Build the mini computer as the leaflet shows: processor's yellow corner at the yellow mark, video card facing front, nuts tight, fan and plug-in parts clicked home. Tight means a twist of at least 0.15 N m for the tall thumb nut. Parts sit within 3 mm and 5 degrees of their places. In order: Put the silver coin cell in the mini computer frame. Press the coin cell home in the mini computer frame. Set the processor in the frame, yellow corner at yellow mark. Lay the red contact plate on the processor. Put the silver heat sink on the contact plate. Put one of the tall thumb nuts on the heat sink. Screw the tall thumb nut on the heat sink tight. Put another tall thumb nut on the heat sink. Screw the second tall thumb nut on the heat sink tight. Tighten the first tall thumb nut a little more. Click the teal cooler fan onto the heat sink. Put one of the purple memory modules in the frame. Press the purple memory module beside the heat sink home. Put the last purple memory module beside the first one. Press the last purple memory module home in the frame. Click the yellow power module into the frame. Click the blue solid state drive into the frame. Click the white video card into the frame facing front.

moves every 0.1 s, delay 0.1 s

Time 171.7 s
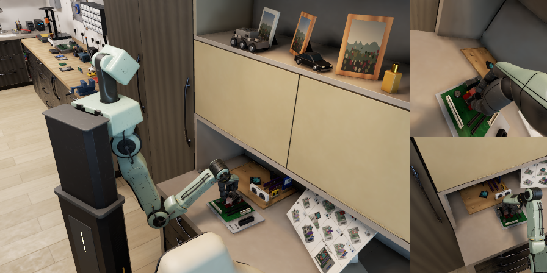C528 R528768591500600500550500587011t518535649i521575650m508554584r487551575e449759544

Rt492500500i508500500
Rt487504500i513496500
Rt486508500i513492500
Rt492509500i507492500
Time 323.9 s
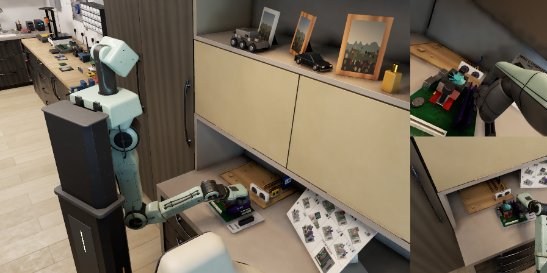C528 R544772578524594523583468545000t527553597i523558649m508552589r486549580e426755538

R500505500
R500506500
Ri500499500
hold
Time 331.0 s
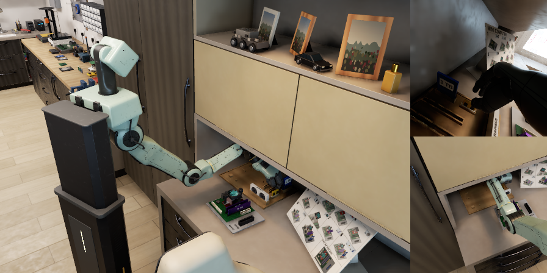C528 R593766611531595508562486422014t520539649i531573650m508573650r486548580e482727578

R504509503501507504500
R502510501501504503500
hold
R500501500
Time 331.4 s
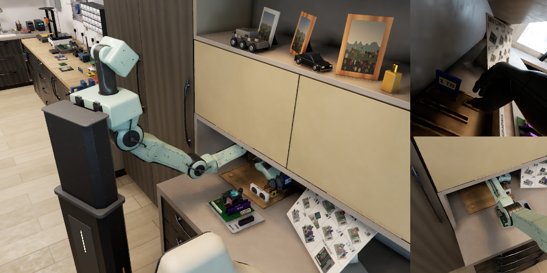C528 R595770612527596507555491417014t520539649i531573650m508573650r486548580e488719582

hold
R500500500
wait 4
R500507500499502500500
R500515500499503499500
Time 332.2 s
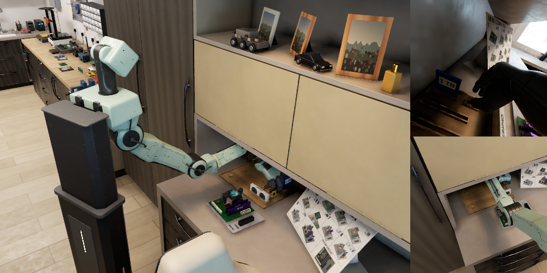C528 R595770612527596507555491417014t520539649i531573650m508573650r486548580e488719582

R500515500
R500511500500501500500
hold
R500501500
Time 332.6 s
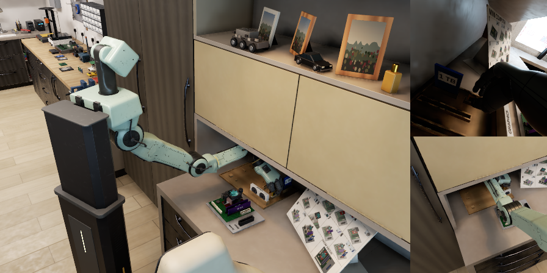C528 R595776612527596505552490415014t520539649i531573650m508573650r486548580e489717584

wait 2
Rt500505499i500496499m500497500
Rt500507499i500494499m500496500
Ri500495500m500495500
Rt500504500i500496500m500495500
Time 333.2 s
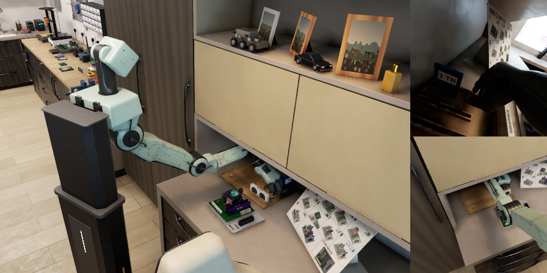C528 R595776612527596505552490415008t520543649i531569649m508571650r486548580e490717584

Rt500503500i500496500m500495500
Rt500498500i500495500m500501500
Rt500503499i499499500m500498499
Rt501512496i499497498m500495497r500500497
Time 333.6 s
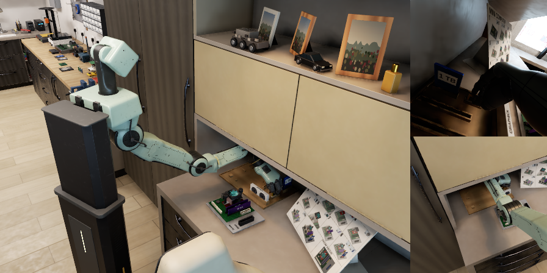C528 R595776612527596505552490415003t520544649i531564650m508568650r486548580e490717584

Rt502520493i498494497m499491496r500500496
Rt502520493i498492497m499491496
Ri498491496m499491496r500500497
Rr500500497
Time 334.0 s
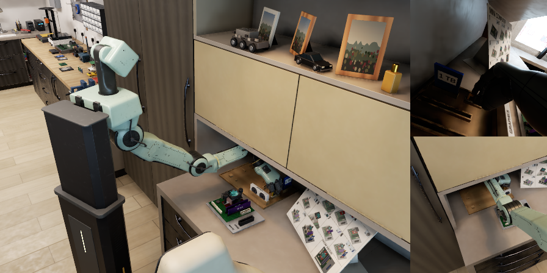C528 R595776612527596505552490415000t520548648i530565650m508567649r486549576e490717584

Rr500500497
Rr500501497
Rr500501497
R500499500
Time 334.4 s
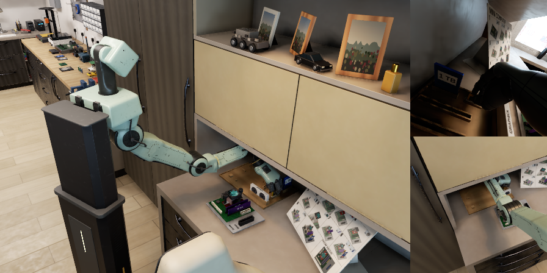C528 R595776612527596505552489415000t520548648i530565649m508566649r486549573e490717584

R500497500r500501497
R500494501
R500492500
R499489494500500498500r500501498
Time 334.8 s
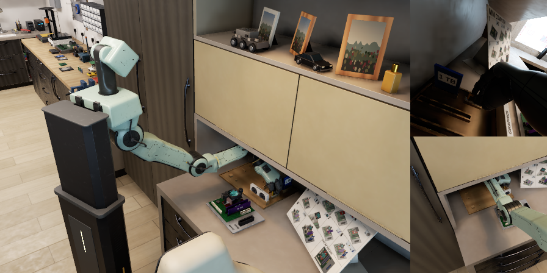C528 R595775612527596505552490415000t520548648i530565649m508567649r486550569e490717584

R497486484501500496500
R493485476501501494500
R489486472501501493500
R486488470501501493500
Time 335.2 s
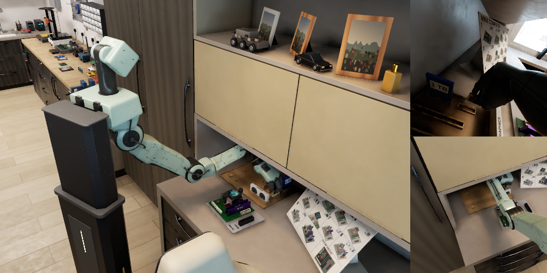C528 R594769606533594506551488415000t520548648i530565649m508566649r486551567e485725579

R481489469501501494500
R474490468501501495500
R467492468501501497500
R462493470501501500500
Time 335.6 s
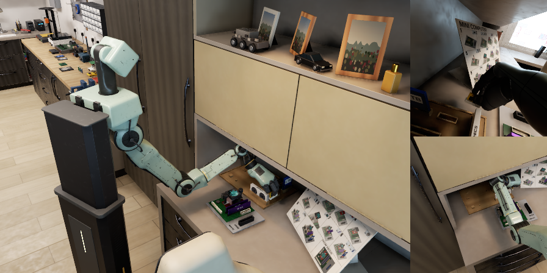C528 R585764593541591508549485414000t520548648i530565649m508566649r486551567e473738568

R458496474500502503500
R455500478499502506500
R455503483499502508500
R458508488498502509500
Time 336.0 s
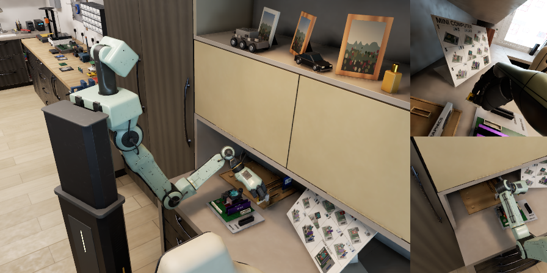C528 R565762580537592507548488413000t520548648i530565649m508566649r486551567e457748558

R467512493498502509500
R481514497498502506500
R492513499499501504500
R497508500
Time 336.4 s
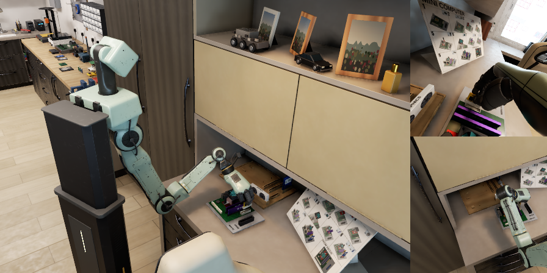C528 R553766577529596505547490412000t520548648i530565649m508566649r486551567e452750556

hold
hold
hold
hold
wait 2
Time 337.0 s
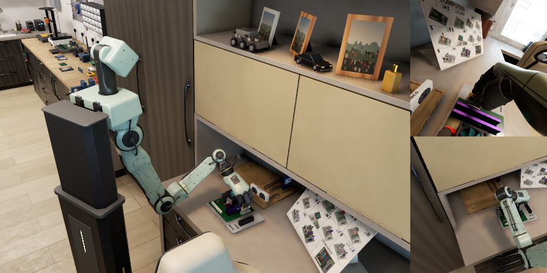C528 R552768577527596504547491412000t520548648i530565649m508566649r486551567e452750556

R500501501495502500500
R500503502492504500500
R500506502494503499500
R500509500
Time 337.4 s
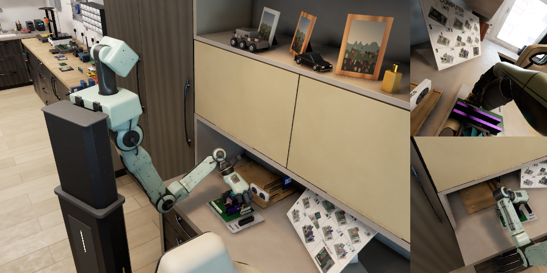C528 R552769578528596496543484411000t520548648i530565649m508566649r486551567e453749558

R499509499
R500507499
hold
R500505501
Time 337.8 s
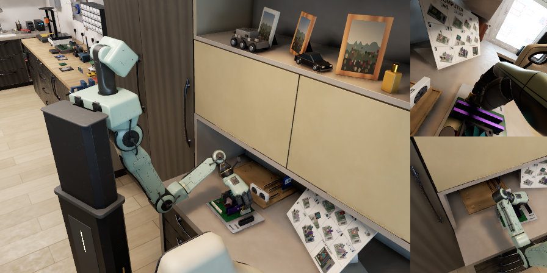C528 R552771577528596496543483411000t520548648i531565649m508566649r486551567e452749558

hold
hold
R500508500t502520492i498489496m499489495
R500512500t503527488i497485494m499486493
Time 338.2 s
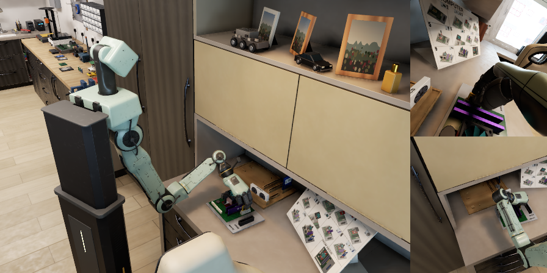C528 R552772577529596496543483411000t520548648i531565649m508566649r486551567e452749557

R500515500t504528488
R500517501t504529487
hold
hold
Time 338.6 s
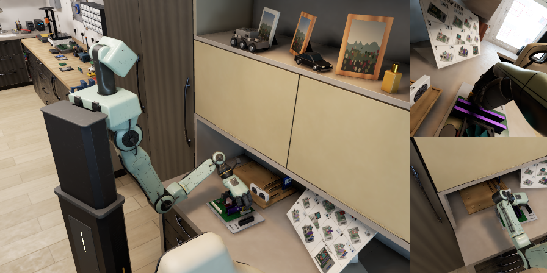C528 R552773577529596496543483411000t520549648i531565650m509566649r486551567e452749557

R501510500
R501507500
R500503500
R500501500
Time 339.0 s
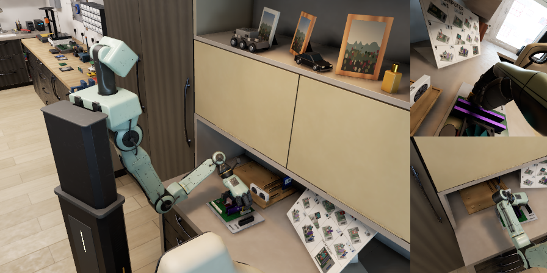C528 R552773577529596495543483411000t520549648i531565650m509566649r486551567e452749557

R500501500
hold
R500501500
hold
Rt503522491i497489496m499489495
R501500500t501508498i499496499m500496499
R501500499t500499500i501500500m500501500
Ri500501500
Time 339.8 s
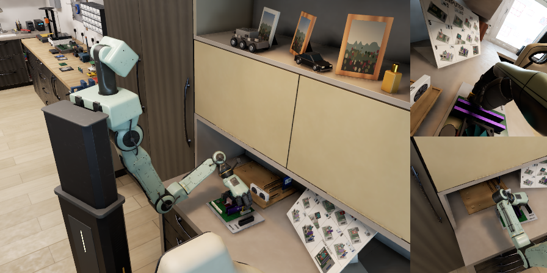C528 R552773577528596496543483411000t520548648i530566650m509567650r486551567e452749557

R501500499t500500499
R501496500i500501500m500501500
R500492500t500500499i500502500m500502500
R500489500
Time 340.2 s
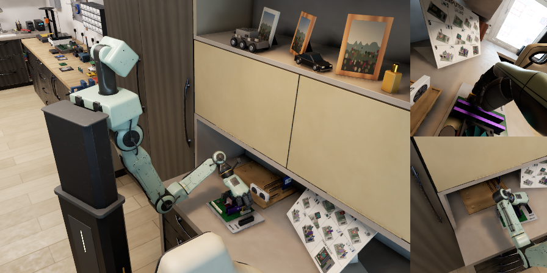C528 R552772577528596496543483411003t519545648i531567650m509568649r486551567e452749557

R500488500
R500492500t500498501i500501500r500498505
Rr500499506
Rt500498501r500500508
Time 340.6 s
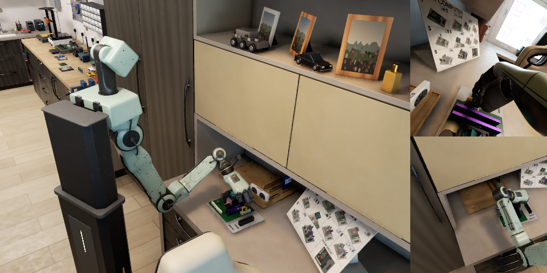C528 R552768577528596496543483411005t520545648i531569650m509569649r486551568e453749558

Rr500499507
Rt500499500r500499505
Rr500499503
Rr500499502
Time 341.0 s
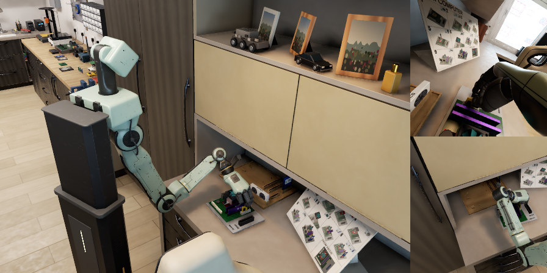C528 R552768577528596496543483411007t519543648i531569650m509569649r486549578e453749558

hold
hold
R505495504501499497500t500496500i500504500m500504500
R512489508502498493500t500494500i500507500m500506500
R521486516504497490500i500506500
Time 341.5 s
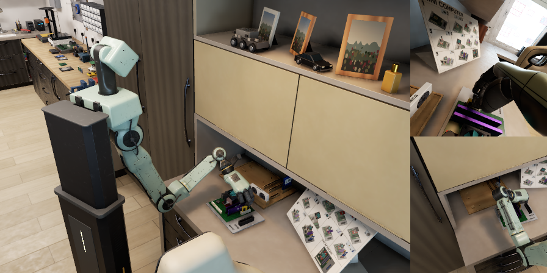C528 R554766578531595497543483412011t519541648i531571650m509572649r486548580e453749558

R528486523505497488500
R533486527505497488500
R535487528506497489500
R535489529506497490500
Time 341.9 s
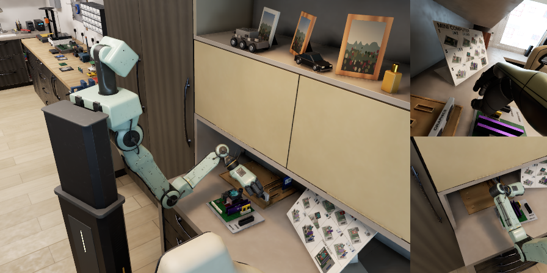C528 R567760589546588505544482412019t519537648i531576650m509575649r486548580e458747562

R535490529506497490500
R536491529507496491500
R536492529507496492500
R536494529507496493500
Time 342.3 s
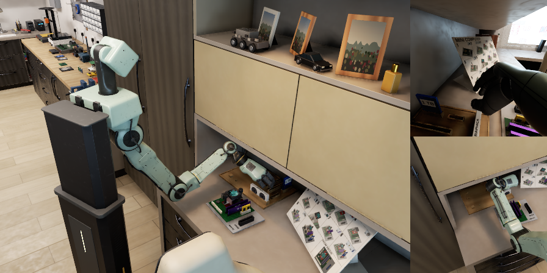C528 R583755602557581515546484413019t519537648i531576650m509575649r486548580e466741568

R537495529508496494500
R538497529509495496500
R537499528509494497500
R534503524510494498500
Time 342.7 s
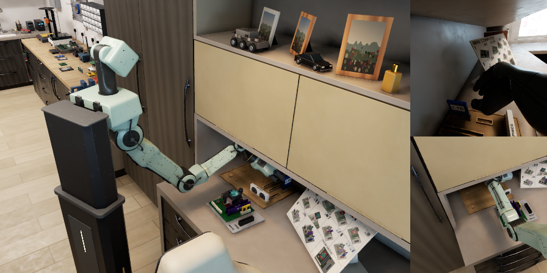C528 R600753615561574528551490415020t519537648i531576650m509575649r486548580e476733574

R528507519510494500500
R517510511507496501500
R507511504503498501500
R502508500501499500500
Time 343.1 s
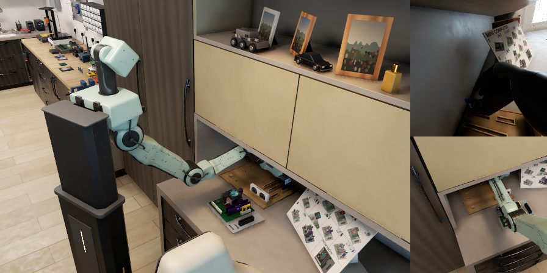C528 R610756623559570540557500418020t519537648i531576650m509575649r486548580e484726577

hold
hold
hold
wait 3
R500507500
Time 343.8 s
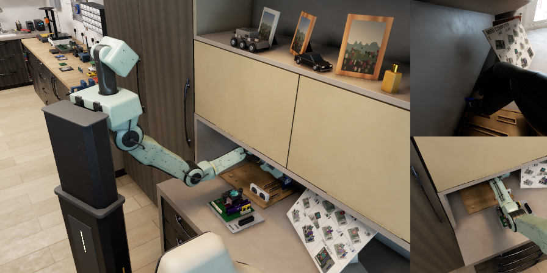C528 R610758623559569541557500418020t519537648i531576650m509575649r486548580e485726576

R500514500500499500500
R500517500
R500515500
R499512500
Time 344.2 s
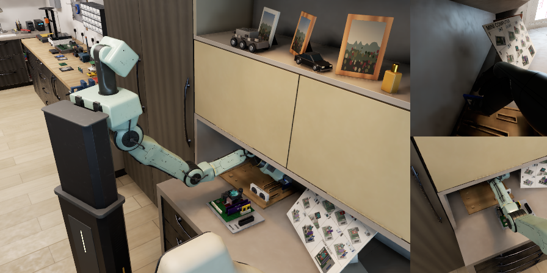C528 R610763623559570542558500418020t519537648i531576650m509575649r486548580e484726576

R499509500
hold
hold
hold
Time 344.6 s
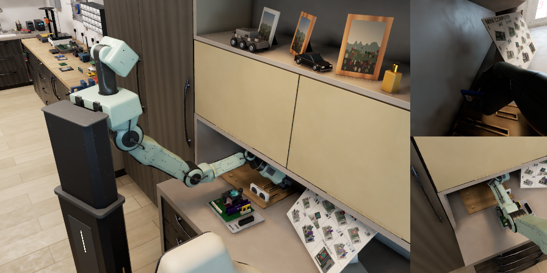C528 R610767623559569542558500418020t519537648i531576650m509575649r486548580e484727576

hold
Rt500503500i500496500m499497500
Rt500505500i500495500m499496500
Ri500495500m500496500
Rt500504500i500495500m500496500
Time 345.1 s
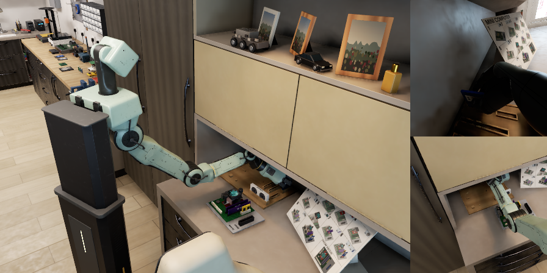C528 R610767623559569542558500418013t519540648i531572650m508572649r486548580e484727576

Rt500503500i500495500m500496500
Rt500503500i500494500m500496500
Rt500503500i500494500m500496500
Rt500499500i500499499m500495500
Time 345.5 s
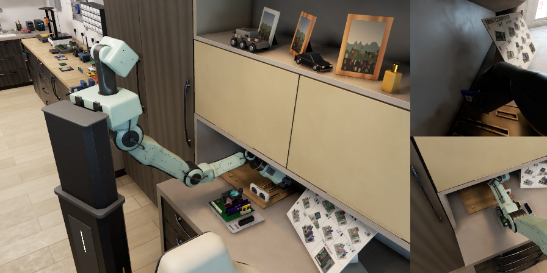C528 R610767623559569542558500418005t519543649i531567651m508568650r486548580e484726576

Rt500501500i499498499m501500500
Rt501508498i499495499m500498499r500500499
Rt501516495i498492498m499496497r500500497
Rt502519493i498490496m499493496r500500496
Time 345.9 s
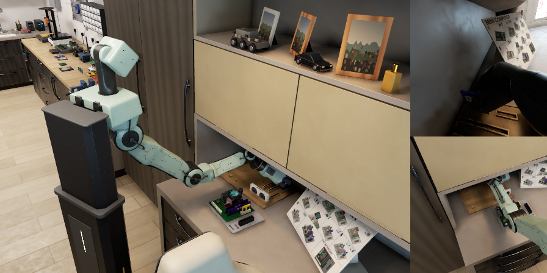C528 R610767623559569542558500418003t520543649i531565651m508566650r486548579e484727576

Rr500500496
Rt502518494i498489496m500493497r500500497
R500500500r500500497
Rm499493497r500501497
hold
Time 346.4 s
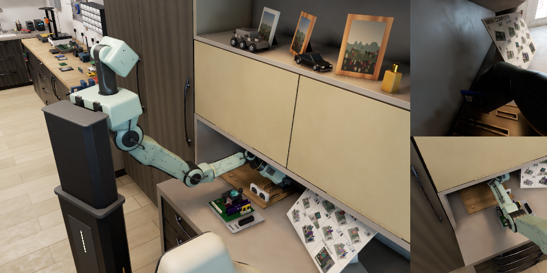C528 R610767623559569542558500418002t520544649i532564650m509565649r486548573e484726576

R500498500i497490496r500501497
R500494500
R500489500r500501497
R500486500
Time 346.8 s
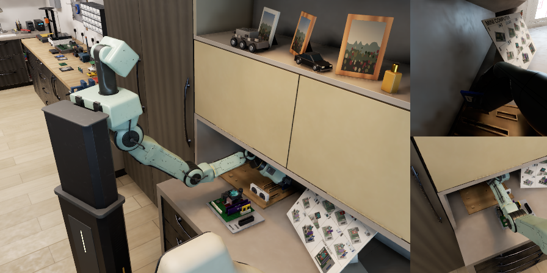C528 R610765623559569542558500418002t519544649i531564650m508565649r486549570e484727576

R496485495498500500500
R490482487496501500500r500502499
R480485476494503501500
R472489466493504501500
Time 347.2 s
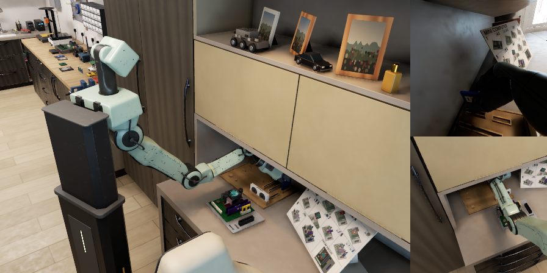C528 R607758619559571538557497418002t519544649i531564650m508566649r486551568e482729575

R466493461493504502500
R464495460494503502500
R464496461495503501500
R463496461496503501500
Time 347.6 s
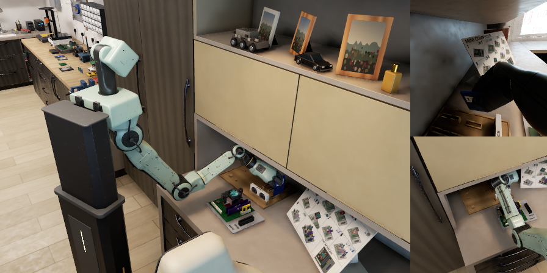C528 R592755602559576528553491416002t519544649i531564650m508566649r486552567e471739567

R462496461498503502500
R462496461
R462497461501502501500
R461498461502502501500
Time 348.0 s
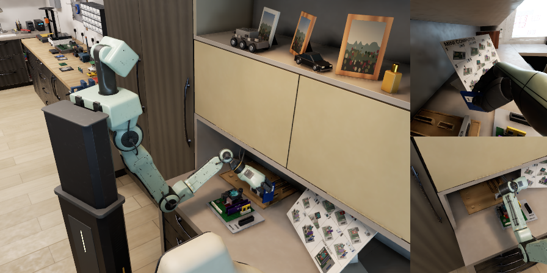C528 R576753585558577525550490414002t519544649i531564650m508566649r486552567e458748557

R460499462503502500500
R460500462505502499500
R461503463507501499500
R463506465508501498500
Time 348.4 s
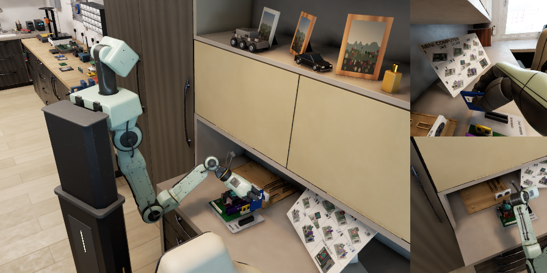C528 R559752569560575529548495412002t519544648i531564650m508566649r486552567e441753546

R471510473508501497500
R483513485506501498500
R493512494503500499500
hold
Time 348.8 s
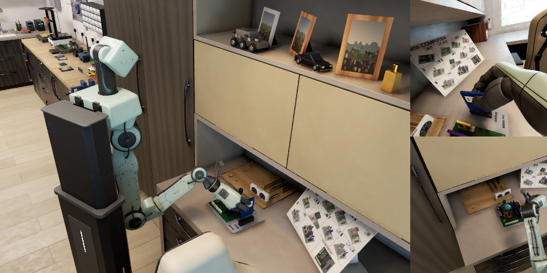C528 R548757559562570536547503412002t519544648i531564650m508566649r486552567e423755537

hold
R500500500
hold
hold
hold
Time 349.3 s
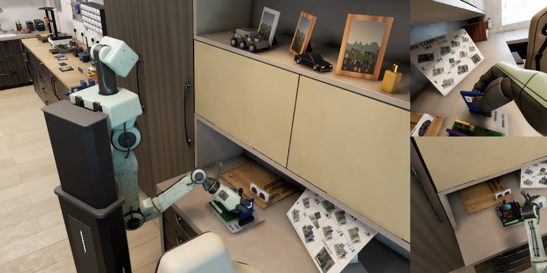C528 R548758559562570536548503412002t519544648i531564650m508566649r486552567e422755537

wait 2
R499505499499503499500t504529488i497486494m499488494r500499501
R499510499499504499500t506540480i495480491m499482490
R500513500499502499500t506541480i495479491
R500512500i495479490r500501499
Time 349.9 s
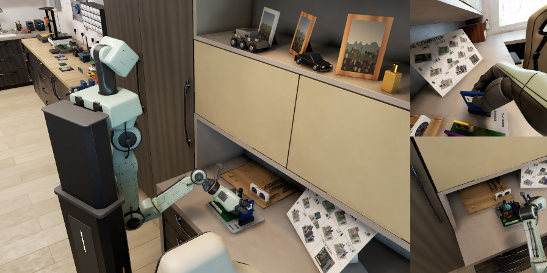C528 R548760559564569533545502411001t519545648i531564650m505565649r486551568e421755536

R498514499i499477489
R498516500t507540480
R499514500
hold
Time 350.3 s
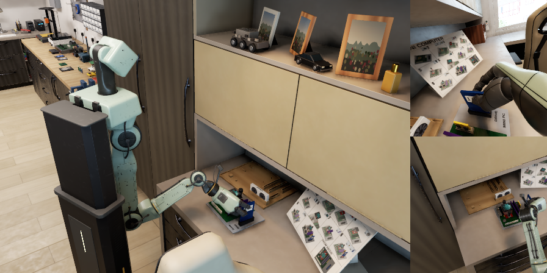C528 R548761559566568533545500411000t521545648i529565651m502565649r486552567e420755536

R499514501
hold
R499513501
R499508501
R499503501
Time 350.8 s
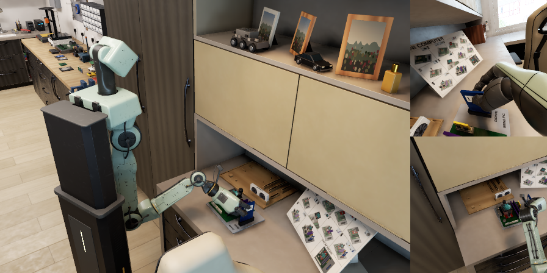C528 R548761559566568533545500411000t521546648i529565651m502565649r486552567e420755536

R499502500
R499503500
hold
hold
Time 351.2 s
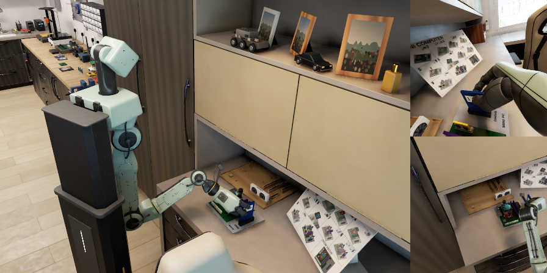C528 R548760559565569533545500411000t520546648i529565651m502565649r486552567e420755536

hold
R500500500
R500497501500500500500
R500497501500498498500
R499497501500496496500
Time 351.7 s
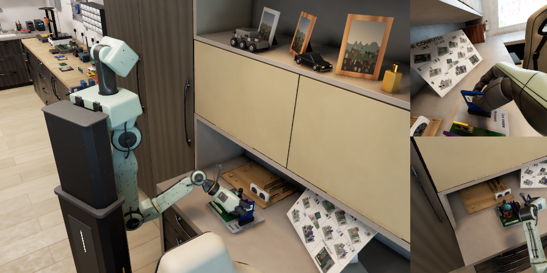C528 R548760559565569533545500411000t520546648i529565651m502565649r486552567e421755536

R498498501
hold
hold
hold
